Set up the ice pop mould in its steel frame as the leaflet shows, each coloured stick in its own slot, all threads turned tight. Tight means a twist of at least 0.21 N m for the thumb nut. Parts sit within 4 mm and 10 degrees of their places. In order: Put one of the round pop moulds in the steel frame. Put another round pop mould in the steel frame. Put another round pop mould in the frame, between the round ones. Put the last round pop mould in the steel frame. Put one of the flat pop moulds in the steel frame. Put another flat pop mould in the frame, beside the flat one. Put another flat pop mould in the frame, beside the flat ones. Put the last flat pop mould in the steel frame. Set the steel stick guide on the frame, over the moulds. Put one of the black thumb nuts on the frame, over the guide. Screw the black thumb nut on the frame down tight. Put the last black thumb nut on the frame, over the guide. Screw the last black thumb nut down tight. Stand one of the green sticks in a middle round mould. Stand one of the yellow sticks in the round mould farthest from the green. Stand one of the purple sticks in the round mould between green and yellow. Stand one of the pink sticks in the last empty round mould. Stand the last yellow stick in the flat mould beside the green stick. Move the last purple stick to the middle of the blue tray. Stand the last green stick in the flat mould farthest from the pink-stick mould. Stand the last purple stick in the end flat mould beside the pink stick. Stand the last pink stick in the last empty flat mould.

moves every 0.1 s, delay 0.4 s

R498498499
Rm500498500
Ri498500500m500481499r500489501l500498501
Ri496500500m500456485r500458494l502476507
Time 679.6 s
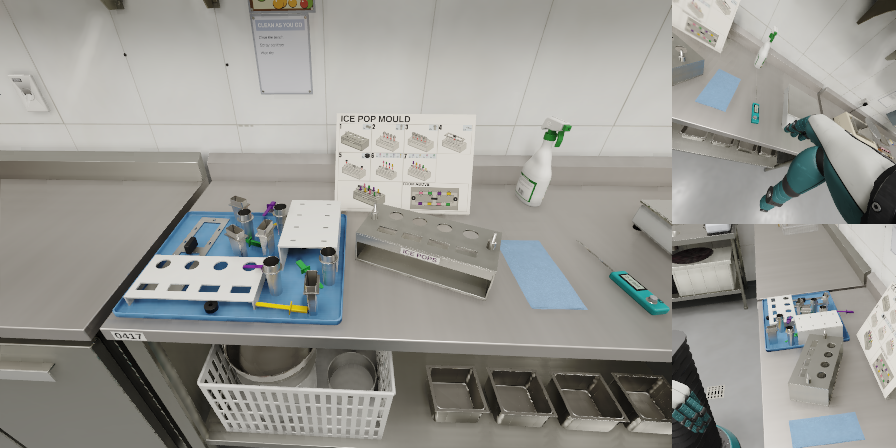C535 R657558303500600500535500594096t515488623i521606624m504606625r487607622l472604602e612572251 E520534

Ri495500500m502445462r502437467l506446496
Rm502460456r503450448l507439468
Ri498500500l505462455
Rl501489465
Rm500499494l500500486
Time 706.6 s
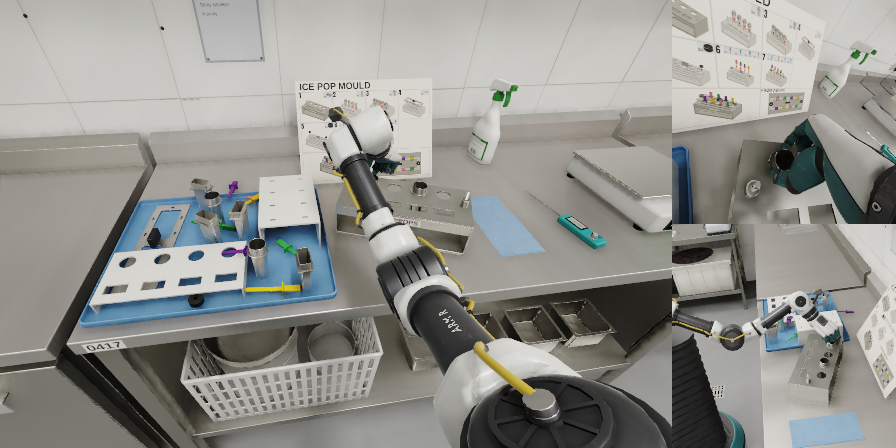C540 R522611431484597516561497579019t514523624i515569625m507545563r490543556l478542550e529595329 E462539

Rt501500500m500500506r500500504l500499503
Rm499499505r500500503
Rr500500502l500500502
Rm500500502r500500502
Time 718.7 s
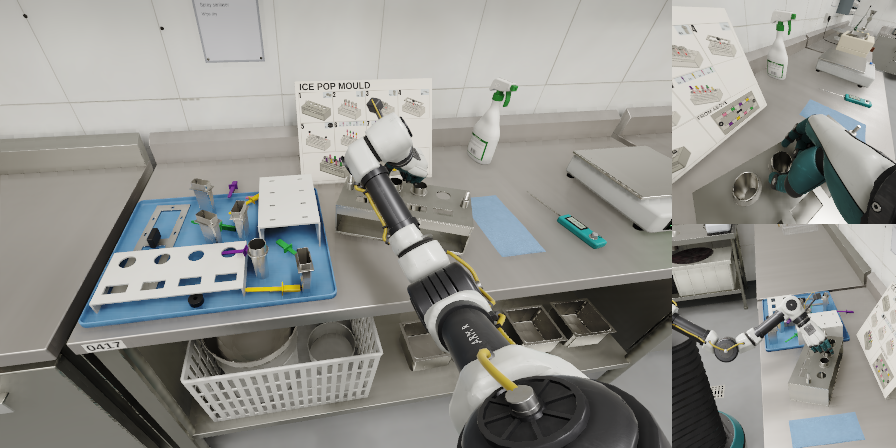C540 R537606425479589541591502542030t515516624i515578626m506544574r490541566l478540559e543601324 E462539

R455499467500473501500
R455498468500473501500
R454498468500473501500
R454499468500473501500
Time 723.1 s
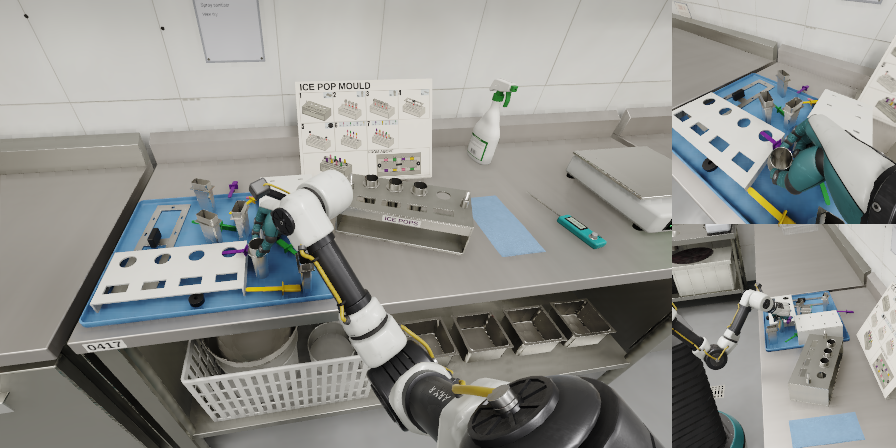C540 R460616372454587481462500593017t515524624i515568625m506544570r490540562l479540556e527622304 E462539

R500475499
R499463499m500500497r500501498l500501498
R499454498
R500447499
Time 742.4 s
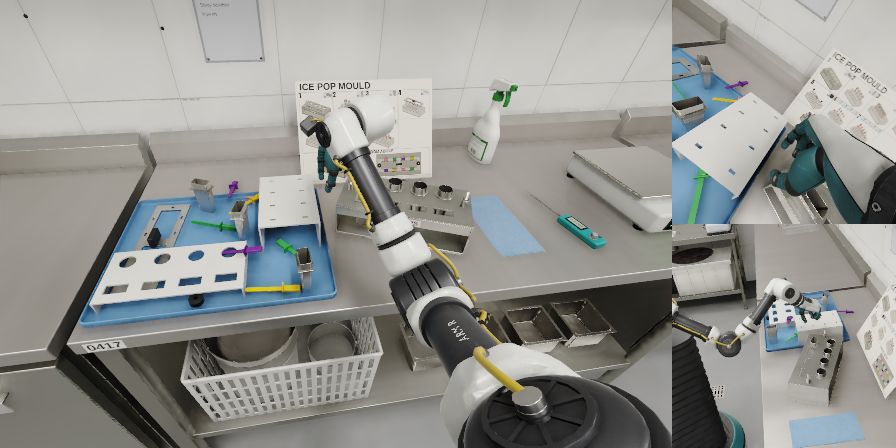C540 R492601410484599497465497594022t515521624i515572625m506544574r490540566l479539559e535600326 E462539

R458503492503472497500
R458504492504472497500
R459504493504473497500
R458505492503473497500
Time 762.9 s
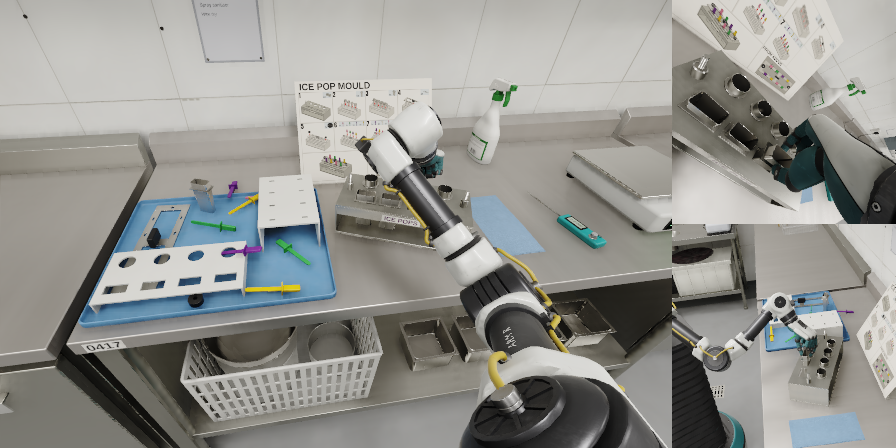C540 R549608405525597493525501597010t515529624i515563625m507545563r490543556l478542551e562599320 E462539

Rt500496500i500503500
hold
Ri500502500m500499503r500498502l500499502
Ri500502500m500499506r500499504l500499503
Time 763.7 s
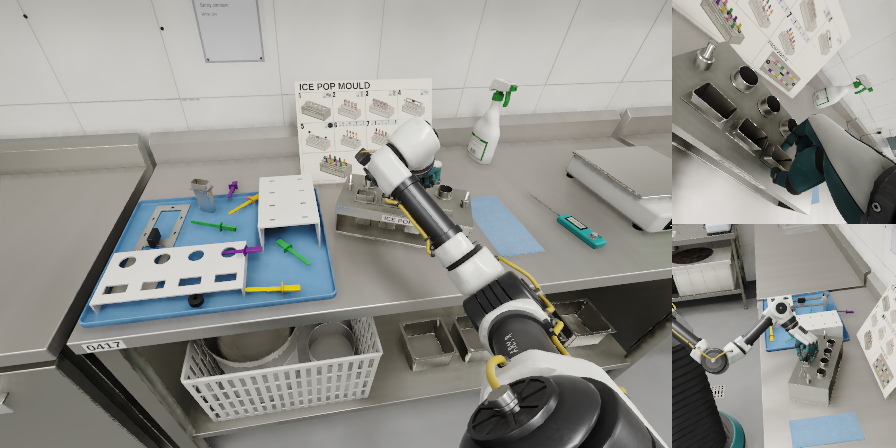C540 R549612405525597493525501597017t515525624i515568625m507544565r490542557l478541552e562599319 E462539

Ri500501500m500500502r500500502
R499496499m500500502
R497488499r500500502l501500501
R491479499t500497500i500502500r500499501
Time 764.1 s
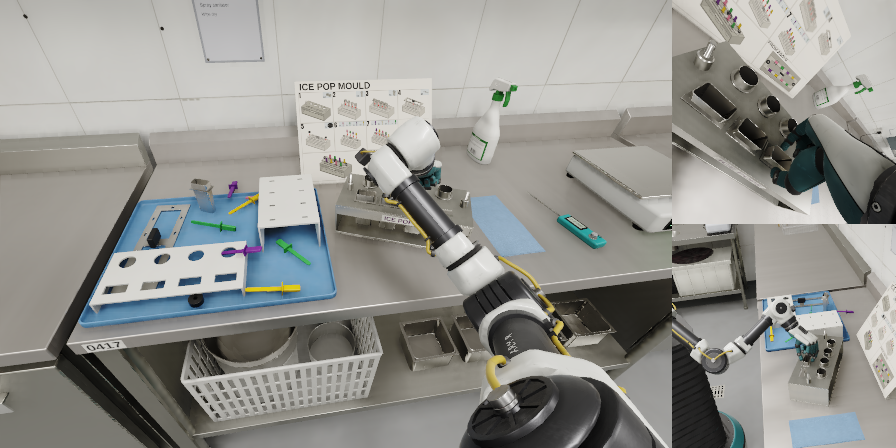C540 R549612405525597493525501597017t515525624i515569625m506543572r490541563l478540556e562599319 E462539

R476477499499499500500l501500501
R459480500498497500500
R447484501498496500500l500499501
R444488501498496500500
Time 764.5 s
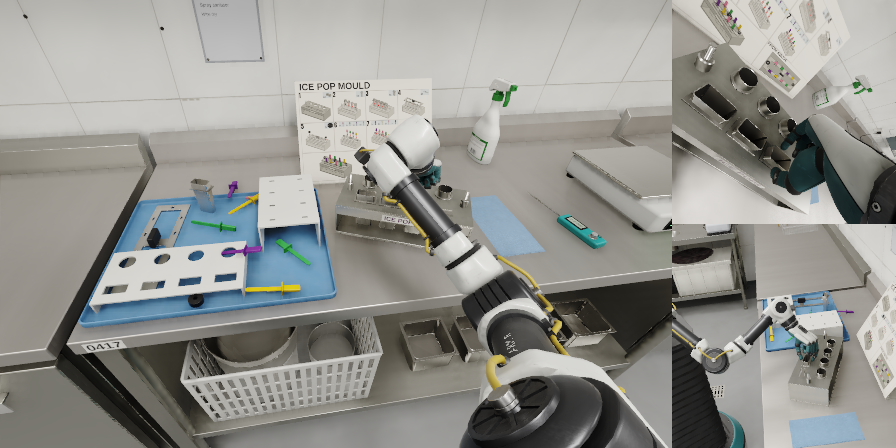C540 R548609405525597493525501597018t515524624i515571625m506543574r490541565l478540558e559599321 E462539

R443494500498496500500
R444500500498496500500
R446505500498496500500
R448508500498496500500
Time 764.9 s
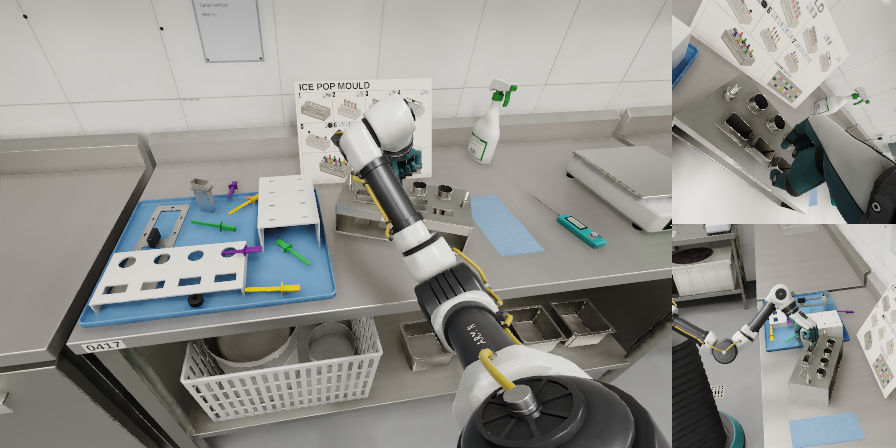C540 R531602406524597492521503598021t515522624i515572625m506543575r490540566l479539559e534600326 E462539

R458508499
R470506499500498500500
R485502499
hold
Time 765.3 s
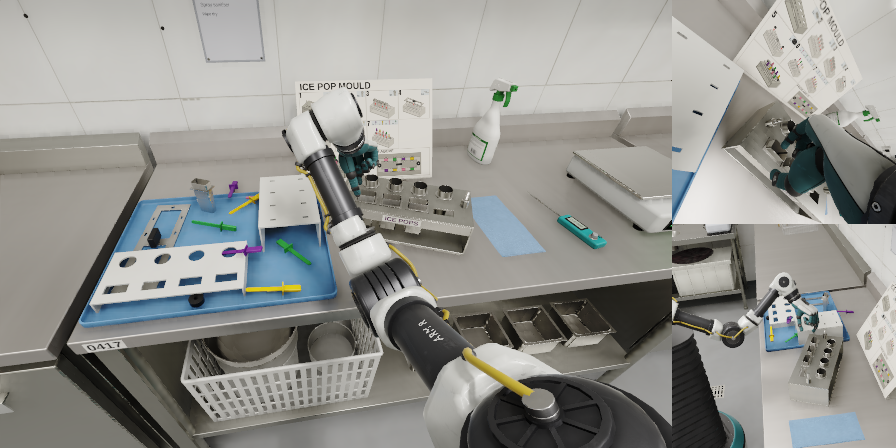C540 R508603407525596490515507599021t515522624i515572625m506543575r490540566l479539560e512598325 E462539

hold
hold
hold
hold
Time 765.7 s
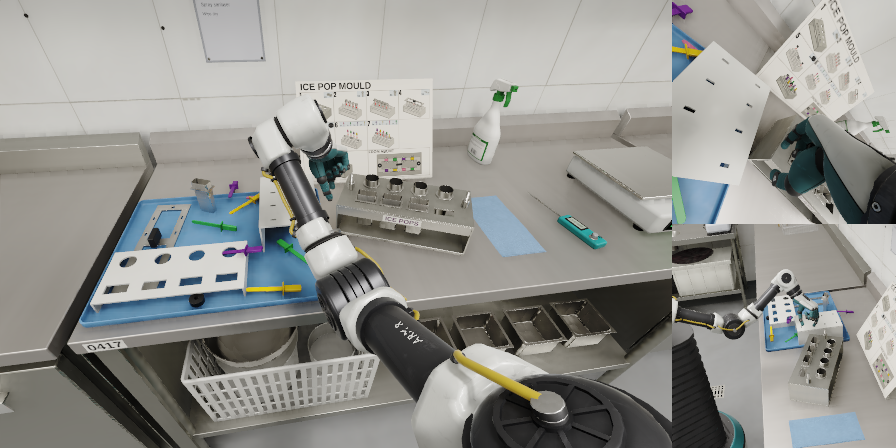C540 R497605407525596490512507599021t515522624i515572625m506543575r490540566l479539560e506597324 E462539

B502502499
B506507497
B513514493
B520521489
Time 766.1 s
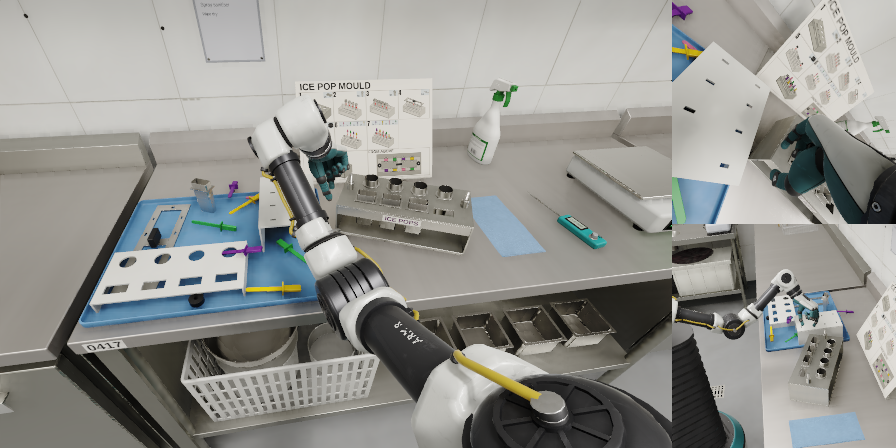C540 R497605407525596490513507599021t515522624i515572625m506543575r490540566l479539560e506597324 E462539

B526528485
B532535482
B537540479
B541544477
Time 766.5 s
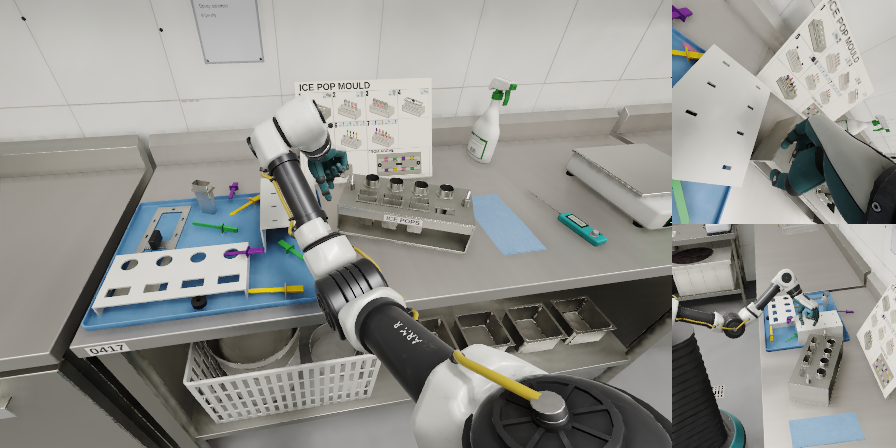C540 R496605407525596490512507599021t515522624i515572625m506543575r490540566l479539560e504597324 E461539

R500499500 B545547474
B546549474
B548551473
B548550473
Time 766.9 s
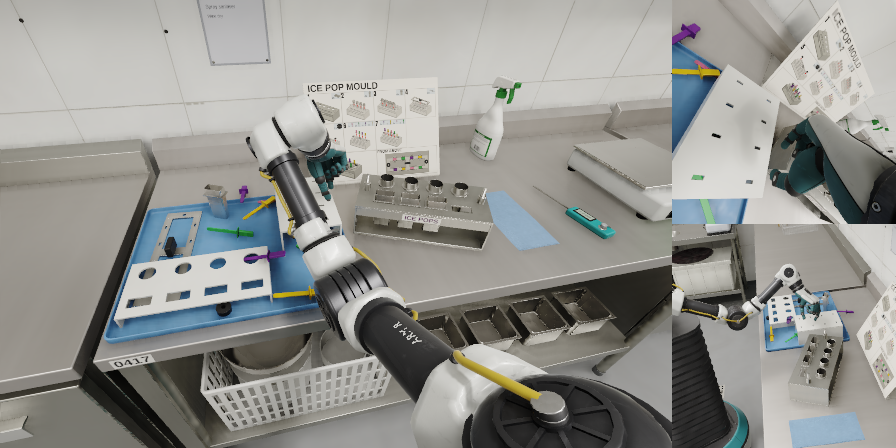C540 R496605407525596490512507599021t515522624i515572625m506543575r490540566l479539560e505597324 E462539

B547549473
B544547475
B542544477
B537539479
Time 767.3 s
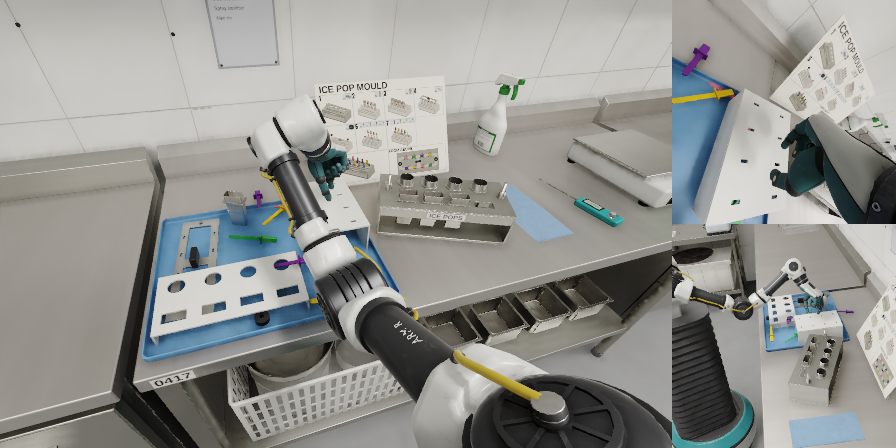C540 R497605407525596490513507599021t515522624i515572625m506543575r490540566l479539560e506597324 E462539

B531533482
B526528485
B520521489
B513514493
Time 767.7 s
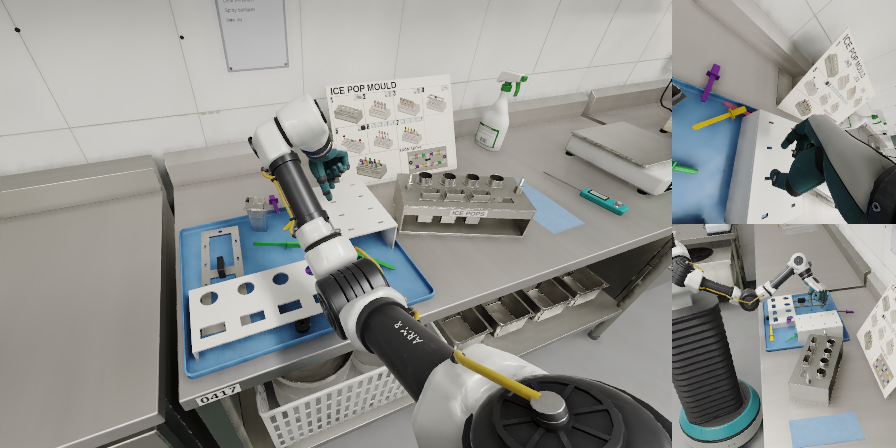C540 R498606407525596490512507599021t515522624i515572625m506543575r490540566l479539560e508597324 E462539

B506507496
hold
hold
hold
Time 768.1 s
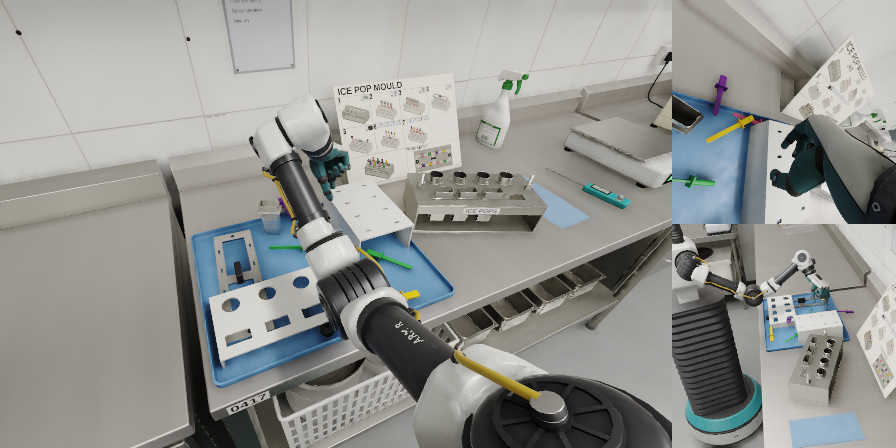C540 R498606407525596490513507599021t515522624i515572625m506543575r490540566l479539560e508597324 E462539

hold
hold
hold
hold
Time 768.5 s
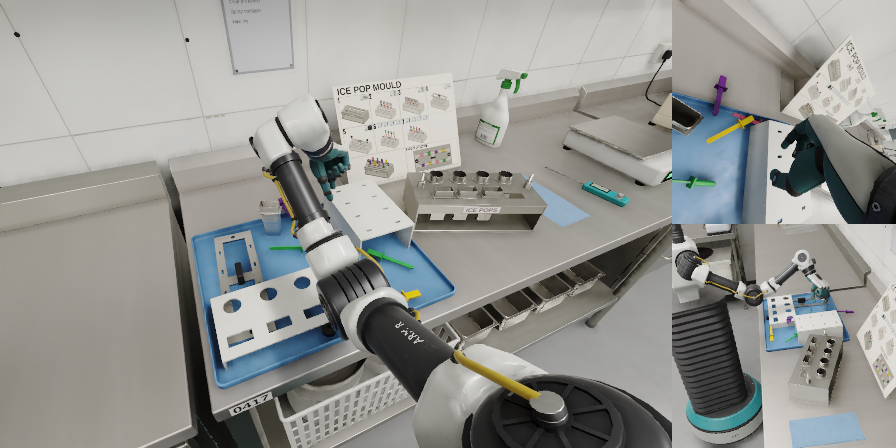C540 R497605407525596490513507599021t515522624i515572625m506543575r490540566l479539560e506597324 E462539

hold
hold
hold
E494500
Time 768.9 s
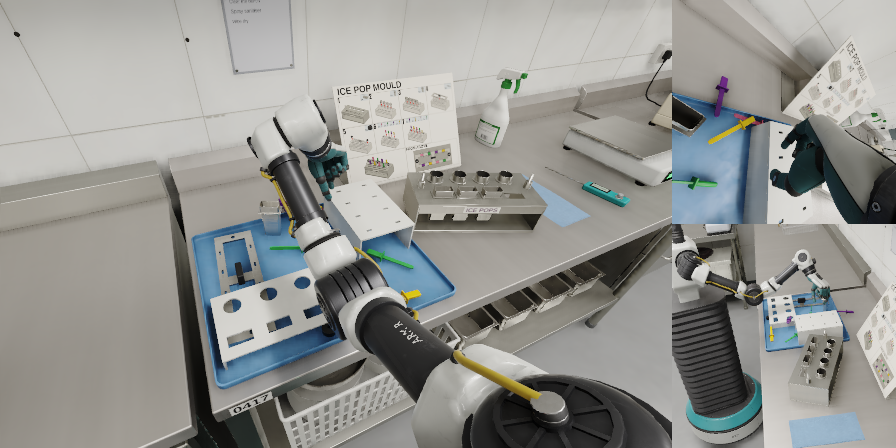C540 R497606407525596490512507599021t515522624i515572625m506543575r490540566l479539560e506597324 E462539

E475499
E449497
E430496
E432496
E454497
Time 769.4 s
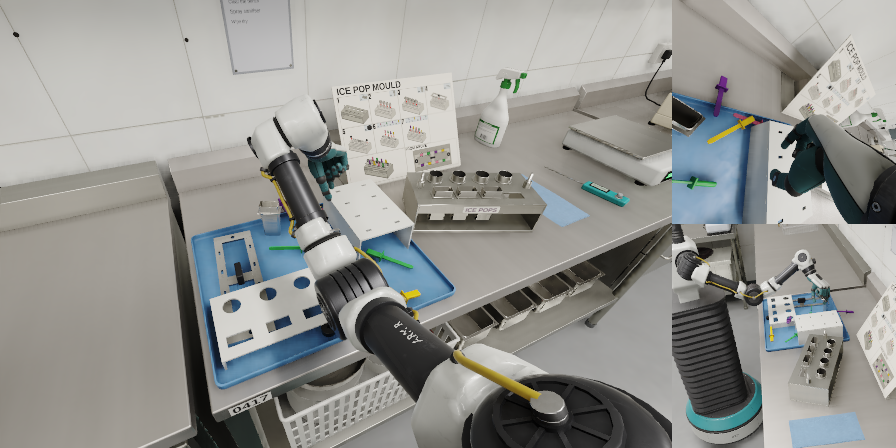C540 R496606407525596490512507599021t515522624i515572625m506543575r490540566l479539560e506597324 E461539

hold
hold
hold
hold
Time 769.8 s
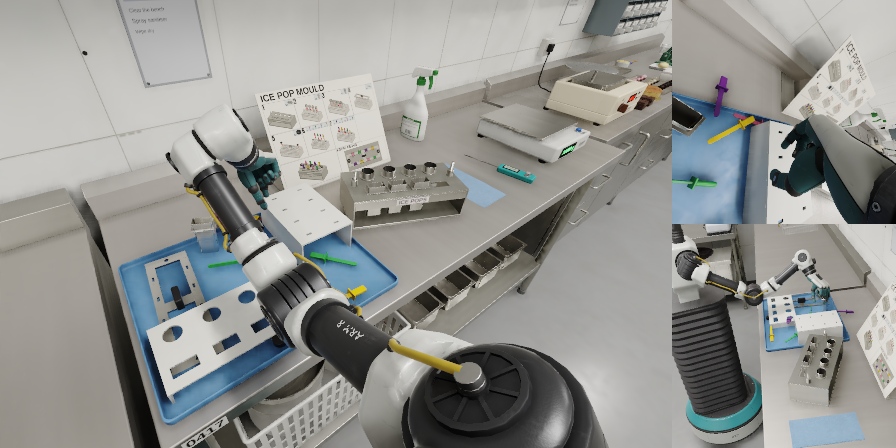C539 R454606401527596496488507599021t515522624i515572625m506543575r490540566l479539560e483598323 E448538

hold
hold
R489498494500499500500
R475498489499498500500
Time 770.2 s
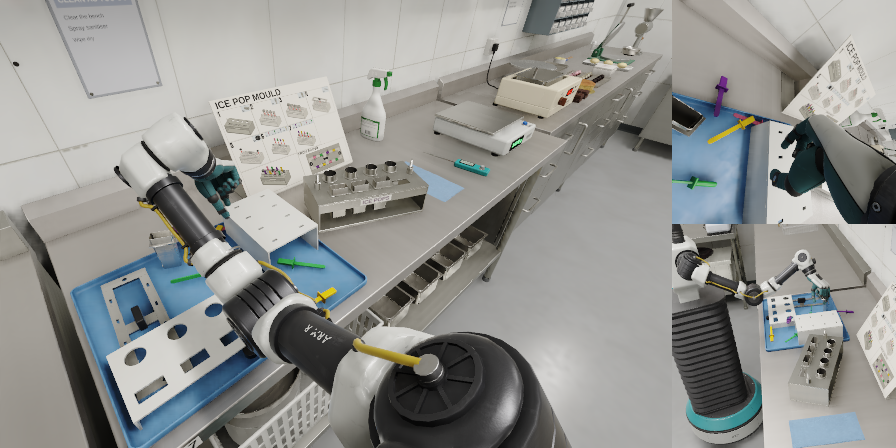C539 R440606397527596498480507598021t515522624i515572625m506543575r490540566l479539560e475598321 E443538

R460497484498496500500
R451498481498495499500
R447498479498495499500
R449498479499495500500
R459497483499496501500
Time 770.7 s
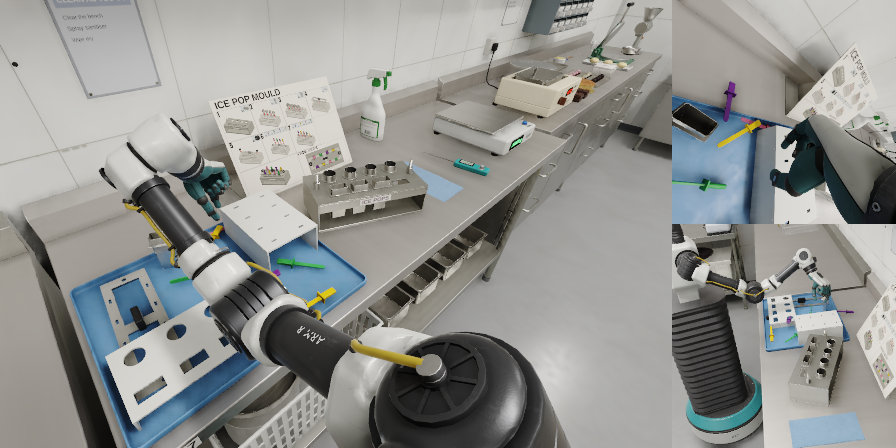C539 R430606394527596497477509597021t515522624i515572625m506543575r490540566l479539560e468594318 E443538

R472498488499497500500
R486498493
R495498496
hold
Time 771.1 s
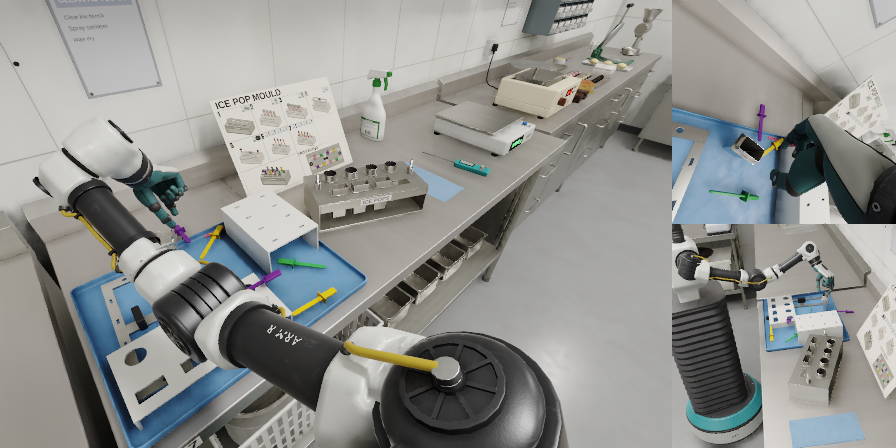C539 R410606387528596497471512595021t515522624i515572625m506543575r490540566l479539560e457584312 E443538

hold
hold
hold
hold
hold
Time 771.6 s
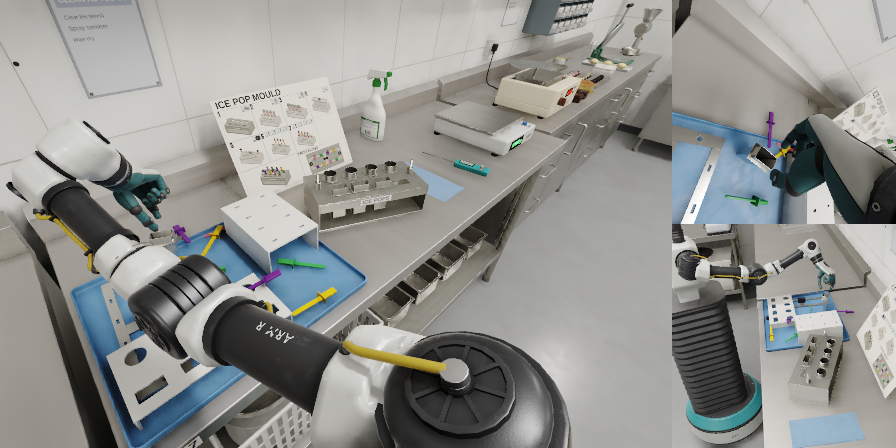C539 R406606385529596497470512594021t515522624i515572625m506543575r490540566l479539560e455580311 E443538

R501498499
R502498499
R502498499
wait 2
R500509498
R500520498500501500500
R500525497
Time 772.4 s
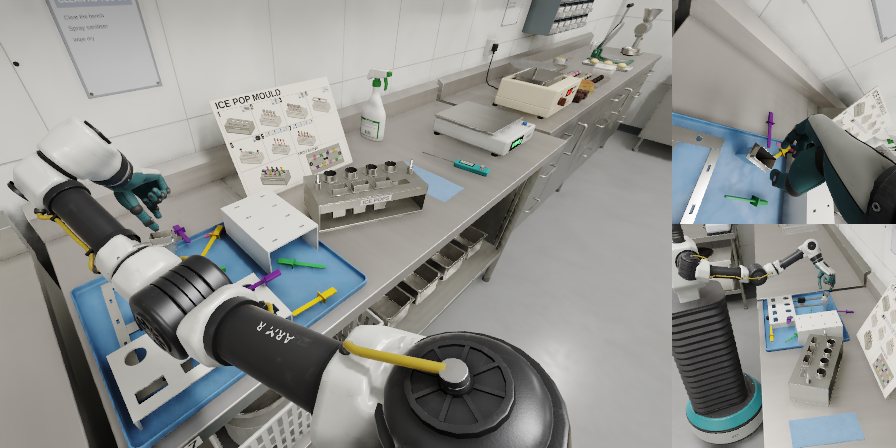C539 R406606385529596497470512595021t515522624i515572625m506543575r490540566l479539560e455581311 E443538

R501520498
R501511498
hold
hold
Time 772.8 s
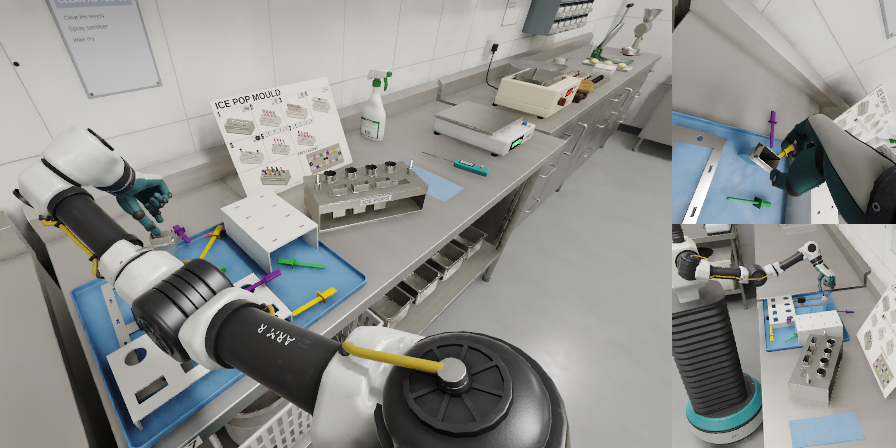C539 R406612385529596496471513595021t515522624i515572625m506543575r490540566l479539560e456584311 E443538

Rt500504500i500497500
hold
Ri500497500
Rt500503500i500497500
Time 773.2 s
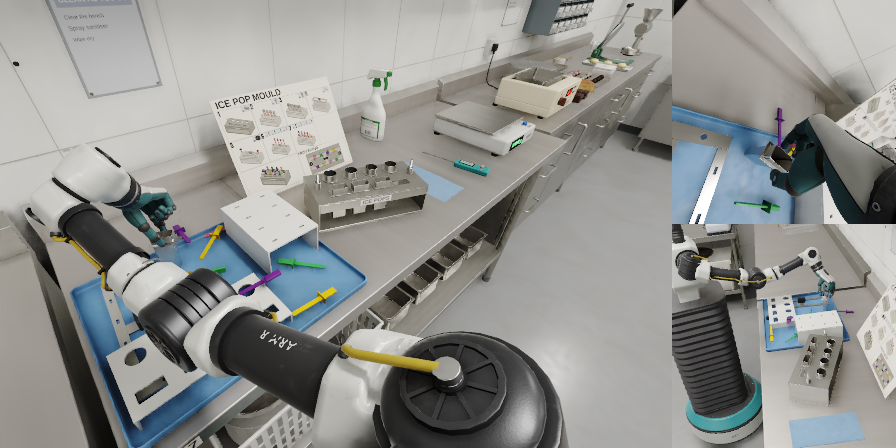C539 R406616385529596496471513595021t515522624i515572625m506543575r490540566l479539560e457585310 E443538

Ri500497500
Rt500502500i500496500
Rt500503500
Ri500496500
Rt500503500i500496500
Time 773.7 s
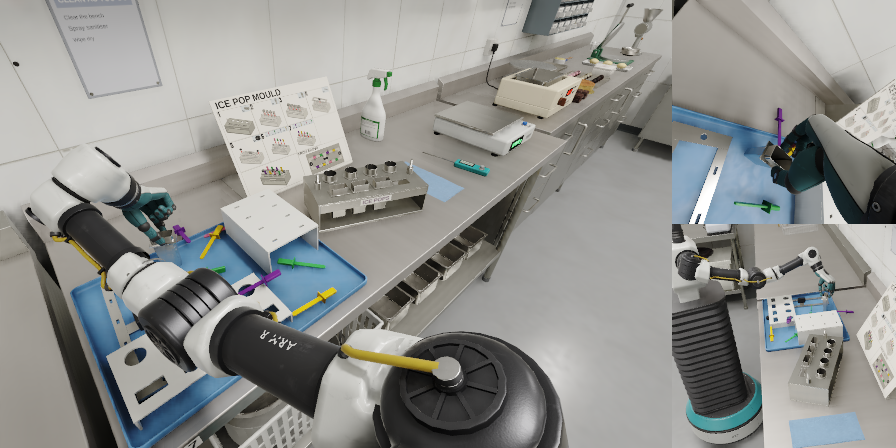C539 R406616385529596496471513595014t515527624i516568625m506543575r490540566l479539560e457585310 E443538

Rt500499500i500499500
Rt500504499i500496499m500500498r500500499l500500499
Rt501509498i501492498m500500497r500500497l501500497
Rt501511497i501491497m500500497
Rt501511497i501490497m500500497r500500497l501501497
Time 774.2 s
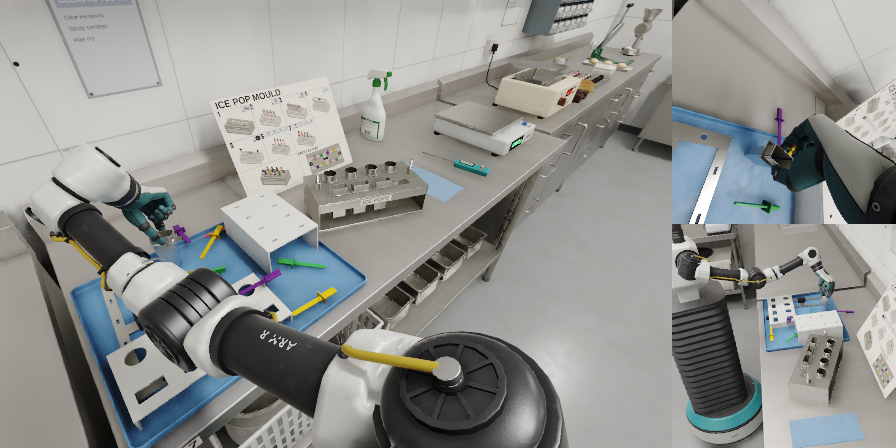C539 R406616385529596496471512595012t515528624i516565625m506543574r490540566l479539559e457585310 E443538

Ri501490497m500500497r500500497l501501497
Rm500500497
Rm500500497r500500497l500500498
R500497499
R500491499m500500497r500501497l500500498
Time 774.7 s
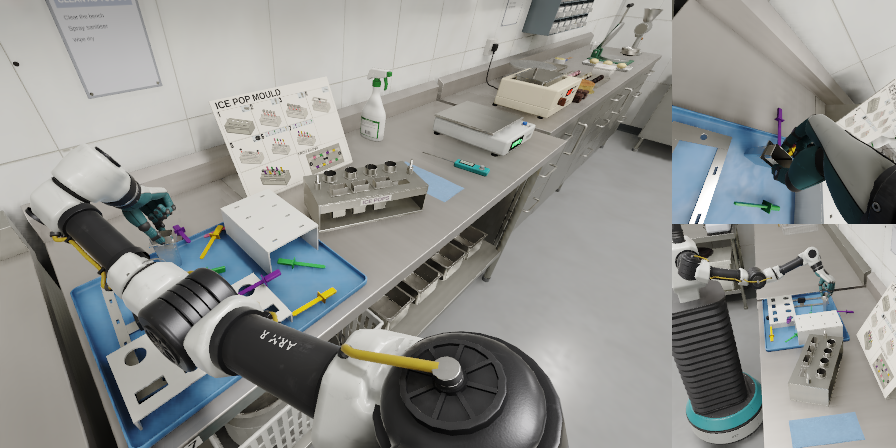C539 R406616385529596496471512595009t516530624i515564625m506543571r490540562l479539556e457585310 E443538

R501483498
R501480498m500500497l500501498
R501481498
R500488498m500501498r499501499l500501499
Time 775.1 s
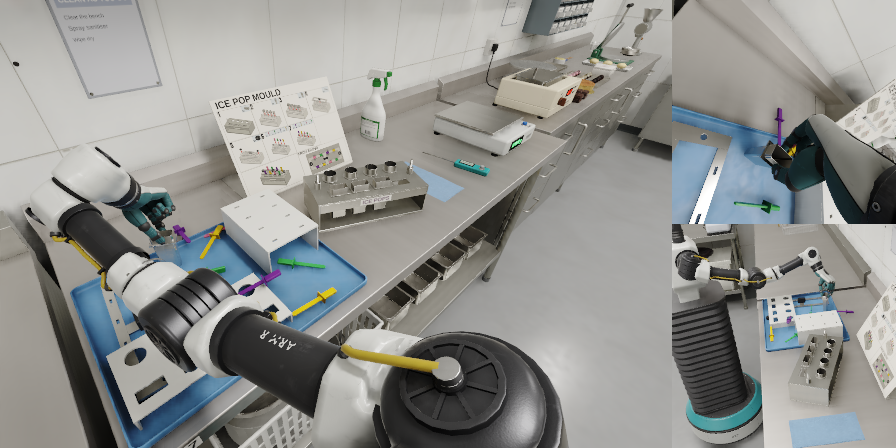C539 R406616385529596496471513595009t516530624i515564625m506543567r490540559l479540553e456585310 E443538

hold
R501498498
Rt500510497m500501499r500502499l500501500
hold
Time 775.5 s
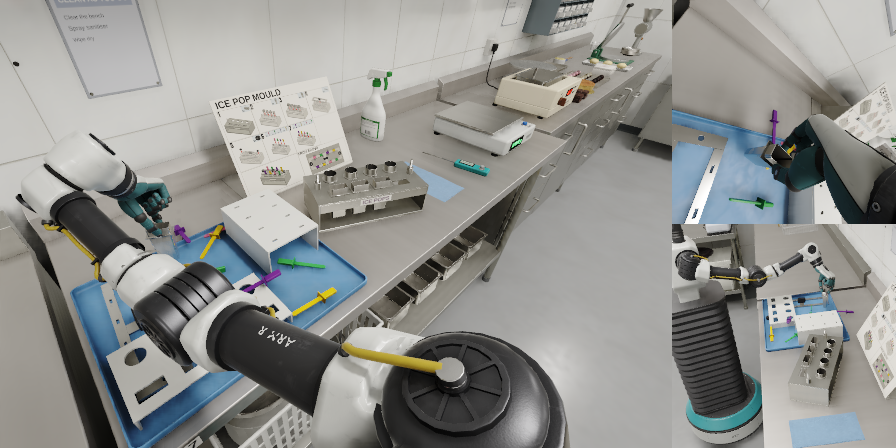C539 R406609385528596496471512595009t516530624i515564625m506543564r490541557l479541551e455582311 E443538

B497497501
B494494502
R502498499 B493494503
hold
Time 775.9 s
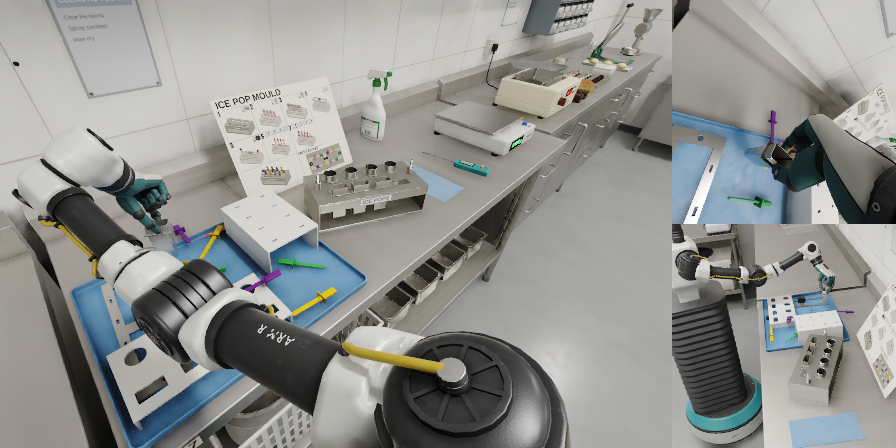C539 R406609385528596496471512595010t515530624i515564625m506545563r490542556l478542551e456582311 E443538

hold
hold
hold
hold
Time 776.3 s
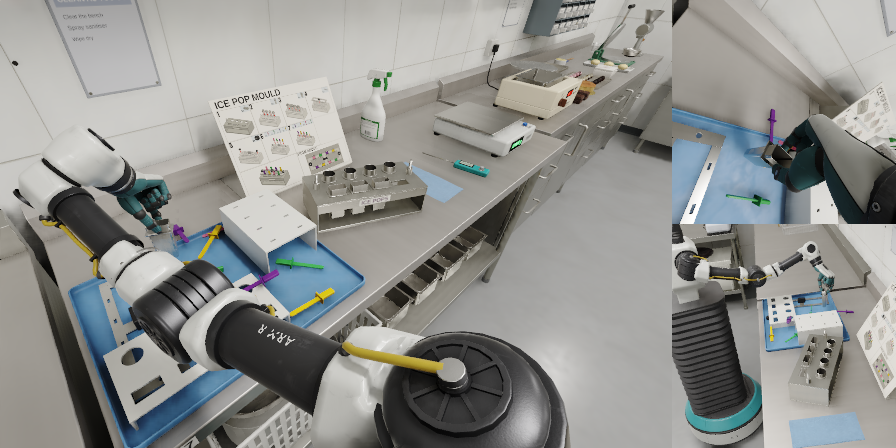C539 R407609385528596496471513595010t515530624i515564625m506545562r490543556l478542551e455582311 E443538

hold
hold
hold
hold
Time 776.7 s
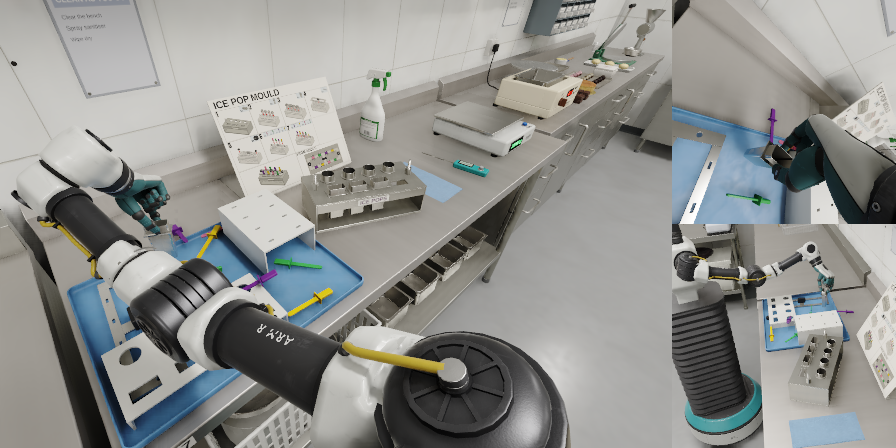C539 R406609385529596496471513595010t515530624i515564625m506545562r490543556l478542551e456582311 E443538

hold
R500486498
R501473499
R502457499
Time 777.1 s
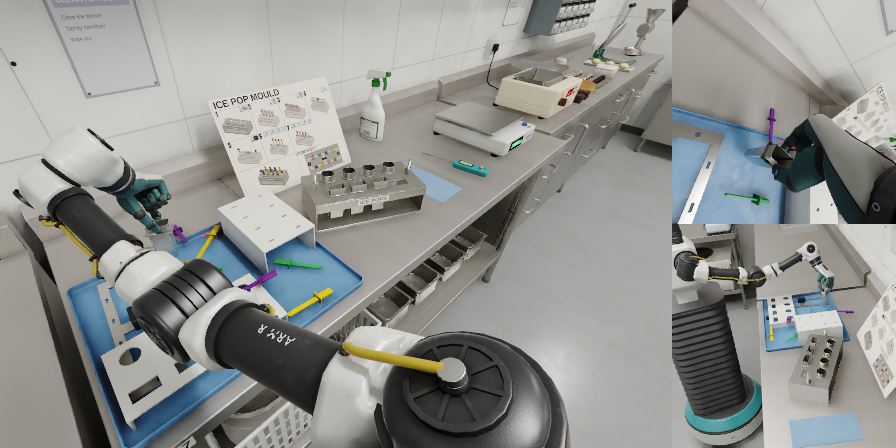C539 R406609385528596496471513595010t515530624i515564625m506545562r490543556l478542551e455582311 E443538

R505450500
R517451505
R531463511
R544478517
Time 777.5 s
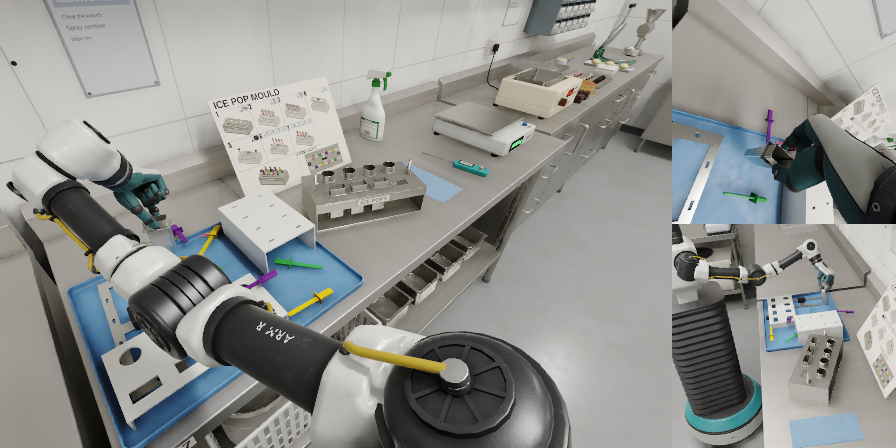C539 R406602385528596496470512595010t515530624i515564625m506545562r490543556l478542551e454577312 E443538

R550491520
R553498521
R551498520
R552497520
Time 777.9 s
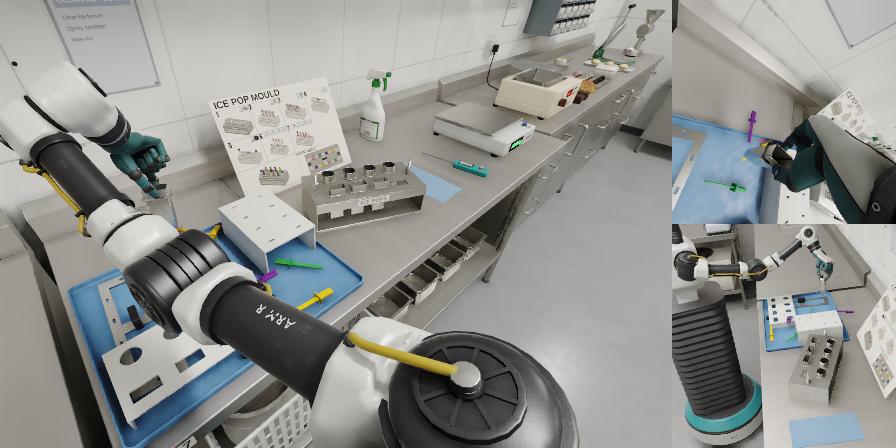C539 R415585389528596497471512595010t515530624i515564625m506545562r490543556l478542551e458574318 E443538

R552497520
R553497521
R553498521
R553498521
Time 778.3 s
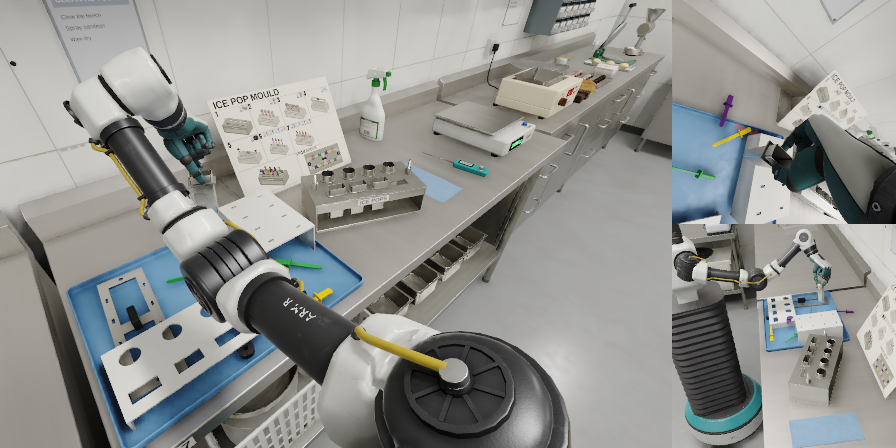C539 R437585398528596496470512595010t515530624i515564625m506545562r490543556l478542551e470582326 E443538

R552498520500499500500
R552497520
R551497520
R552497521
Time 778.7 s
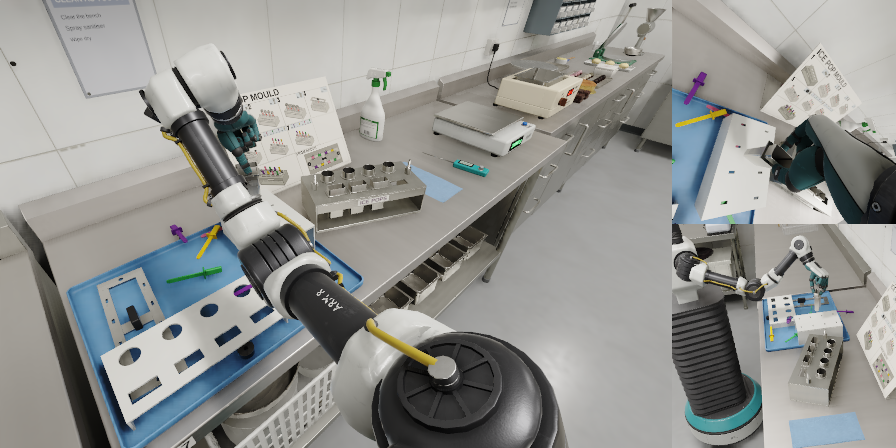C539 R459585407528596496470512595010t515530623i515564625m506545562r490543556l478542551e487586336 E443538

R553498521
R553498520
R552497520
R552497520
